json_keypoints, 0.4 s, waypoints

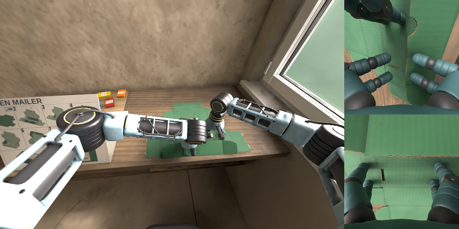R 510 -201 14, 0 0 -100, -8 100 0, 112, tips 18 -65 131, 19 64 131, -19 64 131, -19 -65 131. L 467 -73 38, 45 2 -89, -89 -5 -45, 30, tips 19 23 108, 19 -23 110, -19 -23 110, -19 22 108. Base. Head -1 45. Camera 129 0 550, 71 -2 -70, -2 -100 0
{"right": {"points": [509.8, -201.3, 134.3, 515.7, -266.7, 14.2, 505.1, -135.5, 14.4], "thumb": [17.9, -65.1, 131.1], "index": [18.6, 64.2, 131.1], "middle": [-18.6, 64.3, 131.3], "ring": [-18.6, -65.1, 130.9]}, "left": {"points": [413.2, -75.6, 145.1, 445.1, -74.2, 26.8, 489.5, -71.6, 49.3], "thumb": [18.6, 22.9, 108.5], "index": [18.6, -23.2, 109.7], "middle": [-18.6, -23.2, 109.7], "ring": [-18.6, 22.1, 108.3]}, "base": [0.0, 0.0, 0.000], "head": [-0.021, 0.782]}

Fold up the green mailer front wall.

{"right": {"points": [509.2, -204.3, 118.3, 514.0, -262.8, -1.8, 503.6, -145.2, -1.5], "thumb": [19.1, -63.0, 131.1], "index": [18.6, 57.7, 133.3], "middle": [-18.6, 62.7, 132.0], "ring": [-18.6, -63.4, 131.7]}, "left": {"points": [347.2, -53.9, 193.5, 384.3, -56.1, 75.8, 433.3, -59.2, 105.3], "thumb": [18.6, 26.8, 111.0], "index": [18.6, -27.1, 111.2], "middle": [-18.6, -26.1, 111.2], "ring": [-18.6, 27.2, 110.7]}, "base": [0.1, 0.0, 0.000]}
